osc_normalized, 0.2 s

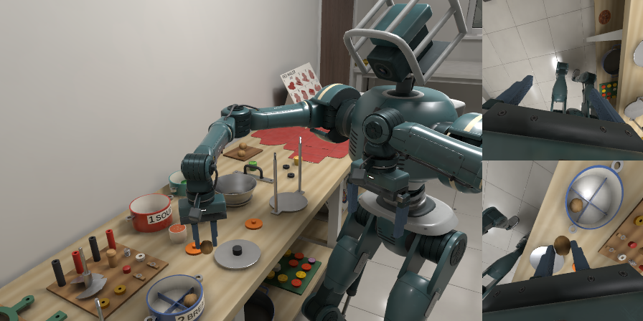R 573 -134 946, 0 0 -100, 92 -40 0, 31. L 314 161 1061, 0 0 -100, 0 -100 0, 110. Base. Camera 927 616 1526, -49 -78 -40, -83 55 -5

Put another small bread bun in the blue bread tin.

[0.000, 0.000, 0.000, 0.000, 0.000, 0.000, 0.46, 0.000, 0.000, 0.000, 0.000, 0.000, 0.000, -1.00, 0.312, 0.144, 0.000]
